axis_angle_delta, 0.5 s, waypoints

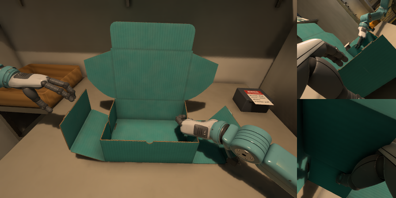R 567 -141 79, 92 -1 -40, 2 100 3, 0, tips 17 39 125, 21 52 126, 5 53 124. L 550 295 169, 3 -47 -88, -6 88 -47, 83, tips 15 2 124, 21 -96 126, 4 -96 125. Base. Head 0 36. Camera 181 1 451, 81 0 -58, 0 -100 0

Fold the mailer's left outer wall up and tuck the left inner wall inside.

right position: 0.1 -0.1 -1.0; rotation: -0.08 -0.99 0.14 2.4; thumb: -0.1 1.5 -0.5; index: -0.1 -1.0 -0.4; middle: 0.0 -0.2 -0.1
left position: 0.0 2.0 -5.0; rotation: -1.00 -0.06 -0.01 21.5; gripper: 8.4; index: 0.0 0.0 0.0; middle: 0.0 0.0 0.0
base: 0.0 0.0 0.0
head: 0.0 0.1
